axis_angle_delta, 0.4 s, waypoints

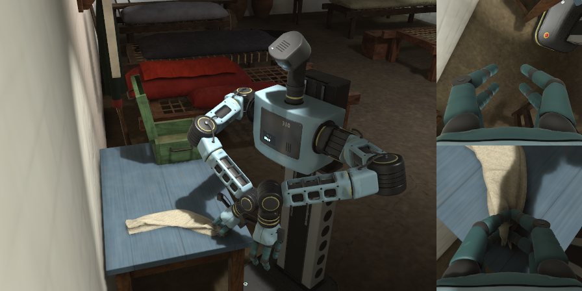R 377 -32 25, 18 -59 -79, -96 -29 0, 0, tips 19 -2 131, 19 7 133, -19 1 125, -19 -16 128. L 454 278 150, 0 0 -100, -96 -29 0, 35, tips 19 26 131, 19 -26 131, -19 -26 131, -19 26 131. Base. Camera 1121 873 1013, -56 -68 -48, -77 64 0

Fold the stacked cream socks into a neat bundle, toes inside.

right position: 1.2 -1.6 4.4; rotation: 0.84 0.34 0.42 11.4; thumb: 0.0 2.6 -1.8; index: 0.0 -4.1 -3.2; middle: 0.0 -2.0 -1.4; ring: 0.0 2.3 -1.2
left position: 0.0 0.0 0.0; gripper: 3.5; index: 0.0 0.0 0.0; middle: 0.0 0.0 0.0; ring: 0.0 0.0 0.0
base: 0.0 0.0 0.0
